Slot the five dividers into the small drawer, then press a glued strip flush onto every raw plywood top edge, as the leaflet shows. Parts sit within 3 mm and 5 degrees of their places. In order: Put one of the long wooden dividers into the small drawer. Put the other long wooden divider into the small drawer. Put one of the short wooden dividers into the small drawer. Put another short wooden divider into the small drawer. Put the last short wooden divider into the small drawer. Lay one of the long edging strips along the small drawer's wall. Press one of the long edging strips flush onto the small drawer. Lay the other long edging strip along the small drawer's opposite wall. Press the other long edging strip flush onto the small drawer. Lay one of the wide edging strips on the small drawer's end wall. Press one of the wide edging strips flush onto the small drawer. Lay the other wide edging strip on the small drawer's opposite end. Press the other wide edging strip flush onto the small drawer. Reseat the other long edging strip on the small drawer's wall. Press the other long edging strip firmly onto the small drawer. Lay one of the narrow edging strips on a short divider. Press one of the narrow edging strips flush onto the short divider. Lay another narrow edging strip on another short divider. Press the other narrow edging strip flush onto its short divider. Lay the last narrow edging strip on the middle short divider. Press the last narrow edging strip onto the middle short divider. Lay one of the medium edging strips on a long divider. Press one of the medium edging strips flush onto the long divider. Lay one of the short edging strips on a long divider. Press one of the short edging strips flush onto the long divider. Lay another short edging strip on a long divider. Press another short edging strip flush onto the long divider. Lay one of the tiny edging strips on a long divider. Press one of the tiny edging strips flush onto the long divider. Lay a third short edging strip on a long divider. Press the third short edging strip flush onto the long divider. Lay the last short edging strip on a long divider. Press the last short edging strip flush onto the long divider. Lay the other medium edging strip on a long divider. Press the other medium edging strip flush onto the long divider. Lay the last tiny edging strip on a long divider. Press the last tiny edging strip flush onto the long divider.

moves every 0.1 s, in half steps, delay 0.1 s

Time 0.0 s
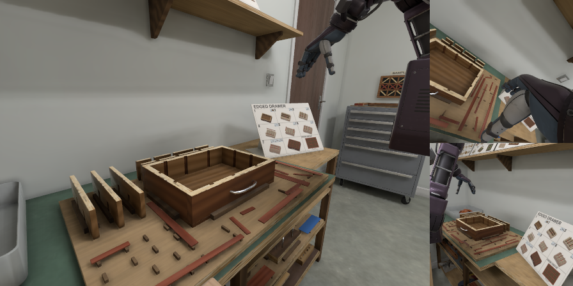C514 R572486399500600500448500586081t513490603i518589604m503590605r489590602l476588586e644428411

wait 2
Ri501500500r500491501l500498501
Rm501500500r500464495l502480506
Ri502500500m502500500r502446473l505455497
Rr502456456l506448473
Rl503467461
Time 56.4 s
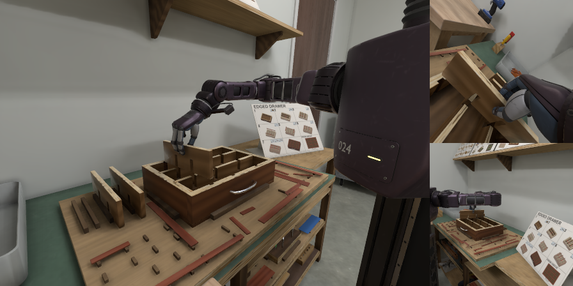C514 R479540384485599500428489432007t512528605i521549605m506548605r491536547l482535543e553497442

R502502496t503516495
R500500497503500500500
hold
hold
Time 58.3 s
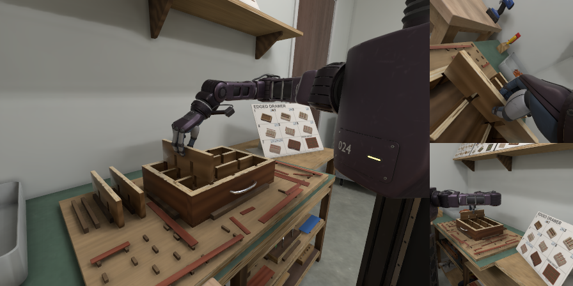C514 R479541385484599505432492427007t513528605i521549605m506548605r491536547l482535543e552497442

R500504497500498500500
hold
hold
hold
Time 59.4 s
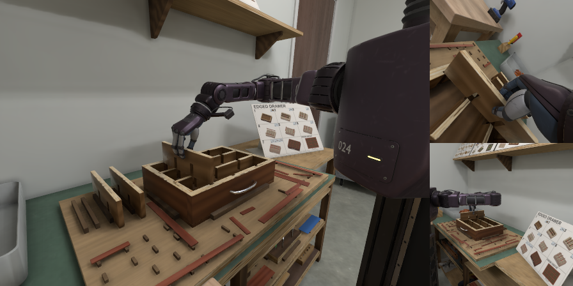C514 R479543385484599505433493426007t513528605i521549605m506548605r491536547l482535543e552497442

R502514499
R502510499
hold
Rt502516494i498494498m500493497
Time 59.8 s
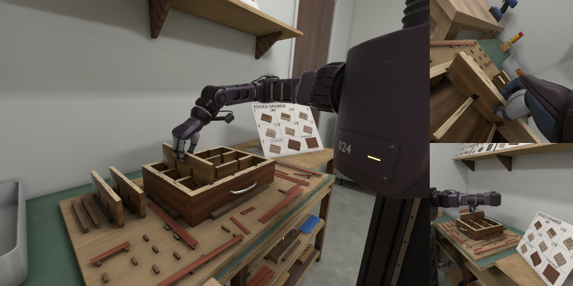C514 R479545385484599505433493426007t513529605i521549606m504548605r491536547l482535543e552498442

hold
hold
R500502497496500498500
R499508498494500495500
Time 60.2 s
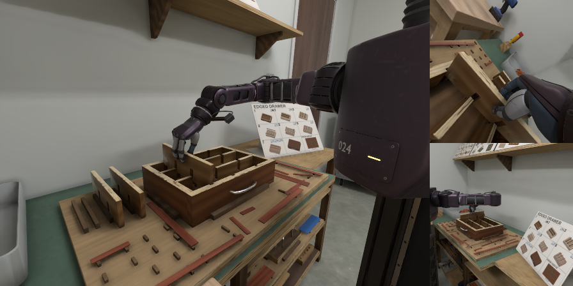C514 R479545385484599505433493426007t513529605i520550606m505548605r491536547l482535543e552498442

R500520500
R500530497
R502538496
R500540497
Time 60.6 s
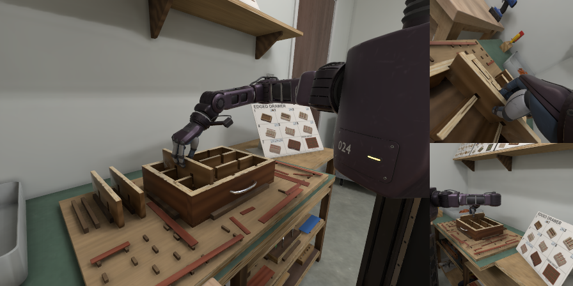C514 R479550385486599502433492427007t513529605i520550606m505548605r491536547l482535543e551498442

R502540499
R502540499
R500534497
R499526498500500500500
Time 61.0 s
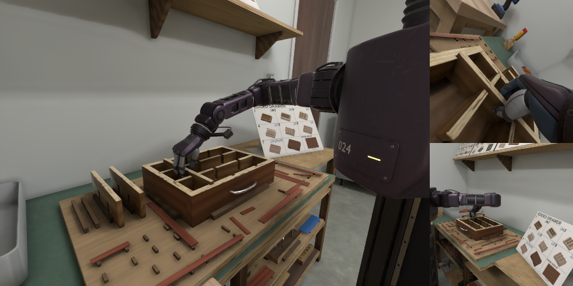C514 R479559385486599503433492427007t513529605i520550606m505548605r491536547l482535543e550500441

R500514497
hold
hold
hold
Rt501508498i500497499m500496499
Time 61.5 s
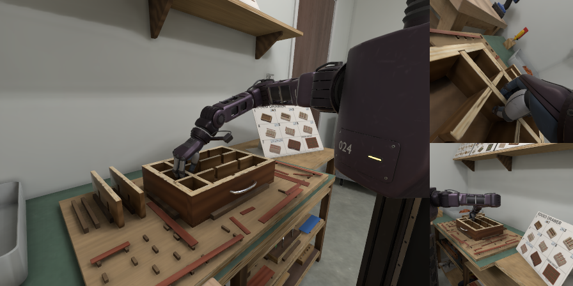C514 R479560385486599502433492427008t513529605i520550606m505548605r491536547l482535543e549500441

R502502499t500499500i500499500m500499500
Rt500498500i500502500m500502500
R499498498t500496500i500504500m500504500
R500488497t500492500i500509500m500510500r500500501l500500501
R500472497r500498505l501498503
R502460499t500496500i500505500m500505500r500499504l500498504
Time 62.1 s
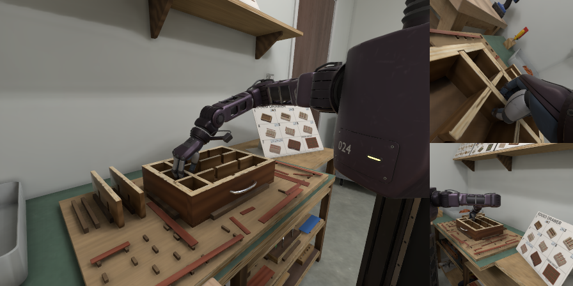C514 R479559385486599502433492426020t513523605i520556606m505555606r491536547l482535543e550500442

R500452497i500501500r500498504l500499502
R500460497r500499504l501499502
R500470497r500499504l501499502
R502484499r500501503l501499502
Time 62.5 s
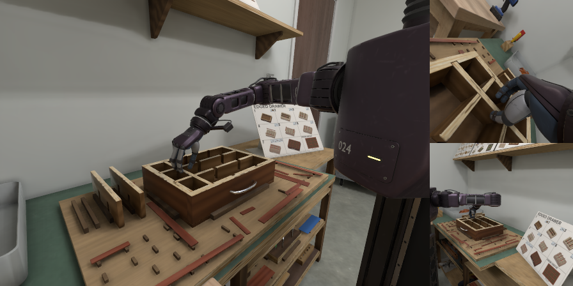C514 R479551385486599502433492427026t513520605i520558606m505558606r491533553l482533547e551499442

Rr500500502
Rr500500501l500500501
R499500498
hold
Rl500501501
hold
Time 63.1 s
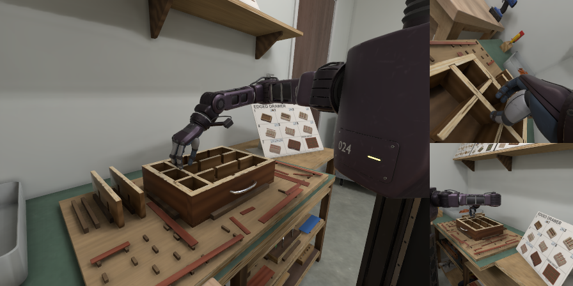C514 R479550385486599502433492427025t513520605i520558606m505558606r491534555l482533550e551499442

hold
R483494493499500498500
R462490488500502497500
R431492483499504496500
R407496476500504493500
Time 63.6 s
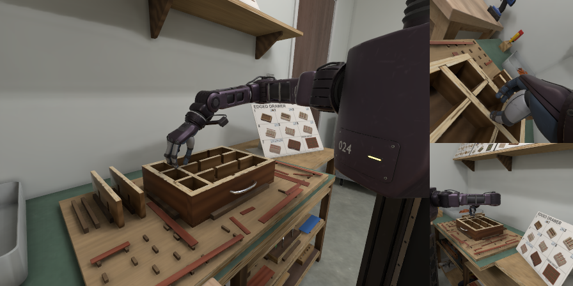C514 R472548383488599502432493427025t513520605i520558606m505558606r491534555l482533550e544498440

R387498472499506491500e394480448
R376500470499506491500e389480437
R371500471499506491500e395490428
R375504469499506491500e395502415
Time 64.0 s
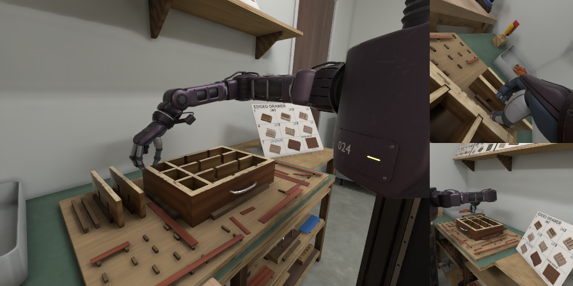C514 R448548378495600501429497430025t513520605i520558606m505558606r491534555l482533550e522495428

R386506471498506494500
R399508476499506496500
R428514482
R457516489499502498500
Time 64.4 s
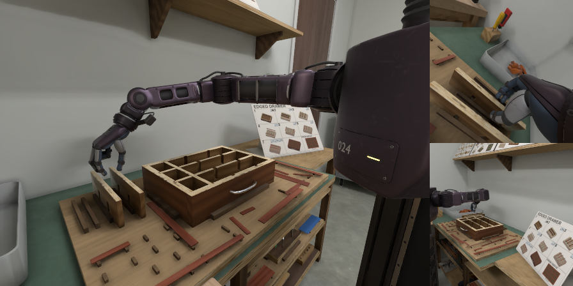C514 R429550373500600500427500432025t513520605i520558606m505558606r491534555l482533550e509497415

R482512496500502500500
hold
hold
hold
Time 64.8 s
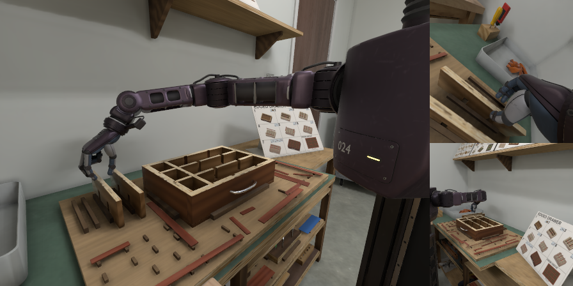C514 R426552373500600500426500433025t513520605i520558606m505558606r491534555l482533550e504500409

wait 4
R503496500
hold
hold
hold
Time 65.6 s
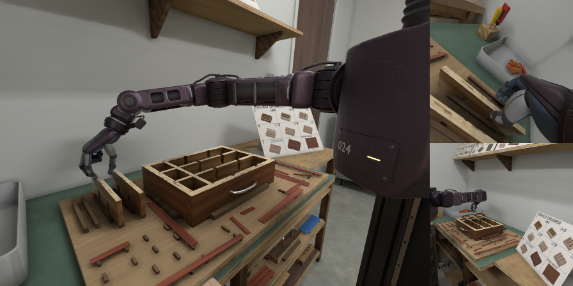C514 R426552373500600500426500433025t513520605i520558606m505558606r491534555l482533550e504499409

R502486496
R502474496
R502468499
R502472499
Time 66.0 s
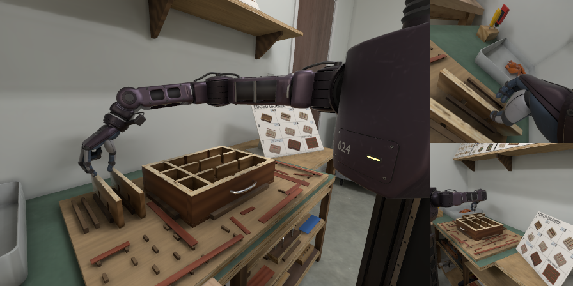C514 R426548373500600500426500433025t513520605i520558606m505558606r491534555l482533550e505498409

R502482499
hold
hold
B500500499
B500500489
